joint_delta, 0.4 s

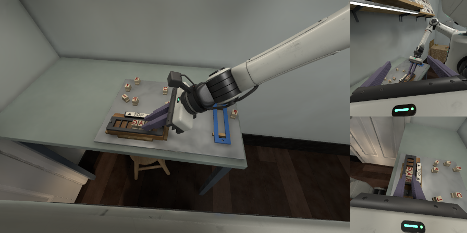R joints 120 12 -138 113 -129 -6 54, 390 104 67, 5 74 -67, 100 -7 0, 21. L joints -13 46 81 133 -42 89 -13, 253 290 347, 55 -81 -18, -82 -57 6, 128. Torso joints 283. Base. Camera 143 4 443, 59 3 -80, 5 -100 0

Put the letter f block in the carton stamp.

R498501502500499503499515
